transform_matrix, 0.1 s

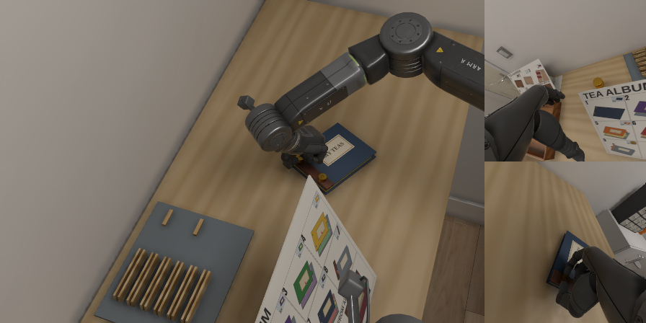R 433 -463 20, 1 0 -100, -88 -47 0, 4, tips 18 33 106, 20 60 108, 7 44 65, -10 40 58, -21 40 53. L 588 171 318, 0 0 -100, -100 0 0, 96, tips 15 12 123, 21 -106 124, 4 -106 125, -13 -107 122, -28 -104 102. Base. Camera 649 405 1116, -6 -63 -78, -99 13 -2
right matrix: 0.471 -0.882 0.007 0.433 -0.882 -0.471 -0.003 -0.463 0.006 -0.005 -1.000 0.020; gripper: 0.004; thumb: 0.018 0.033 0.106; index: 0.020 0.060 0.108; middle: 0.007 0.044 0.065; ring: -0.010 0.040 0.058; little: -0.021 0.040 0.053
left matrix: 0.000 -1.000 -0.004 0.588 -1.000 0.000 -0.001 0.171 0.001 0.004 -1.000 0.318; gripper: 0.096; thumb: 0.015 0.012 0.123; index: 0.021 -0.106 0.124; middle: 0.004 -0.106 0.125; ring: -0.013 -0.107 0.122; little: -0.028 -0.104 0.102
base: 0.000 0.000 0.000

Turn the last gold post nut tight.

right matrix: 0.010 -1.000 0.004 0.435 -1.000 -0.010 -0.005 -0.463 0.005 -0.004 -1.000 0.018; gripper: 0.000; thumb: 0.019 0.041 0.102; index: 0.020 0.051 0.103; middle: 0.007 0.045 0.064; ring: -0.010 0.041 0.057; little: -0.021 0.041 0.051
left matrix: 0.001 -1.000 -0.005 0.588 -1.000 -0.001 0.000 0.171 0.000 0.005 -1.000 0.318
